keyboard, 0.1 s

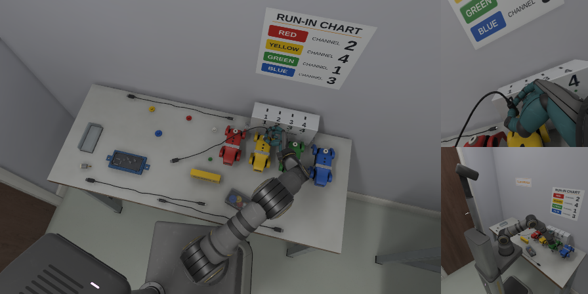R 170 1098 520, -79 33 52, 54 -4 84, 2, tips 14 28 90, 16 47 92, 6 38 52. Base. Camera 1245, 0 92 38, 100 0 0

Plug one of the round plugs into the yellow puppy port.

> r1 w1 e3 j1 x2
